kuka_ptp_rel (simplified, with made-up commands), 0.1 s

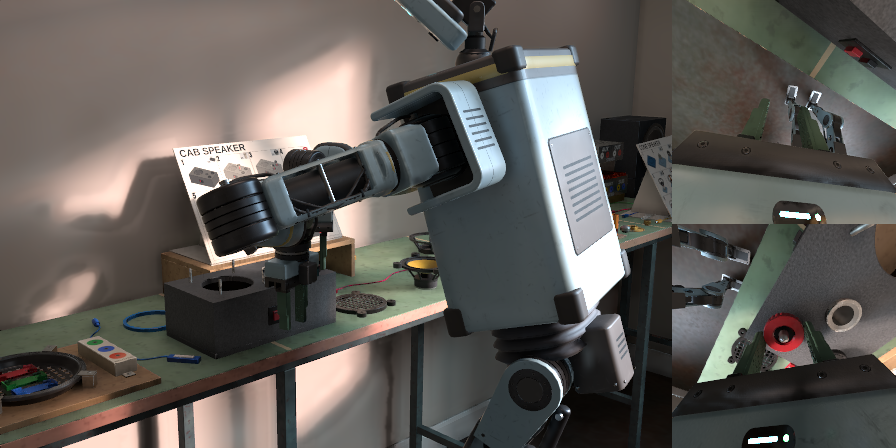R joints 84 3 -77 91 -112 101 141, 406 58 130, -1 0 -100, 84 54 -1, 53. L joints 82 64 -90 136 -114 83 75, 306 253 82, 0 0 -100, 2 -100 0, 41. Torso joints 474. Base. Camera -522 1399 576, 53 -82 -22, -84 -54 0

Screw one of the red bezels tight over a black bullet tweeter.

R: PTP_REL {A1 -0.27, A2 0.11, A3 -0.21, A4 0.06, A5 -0.22, A6 -0.24, A7 -0.01}
R: GRIP(43.2)
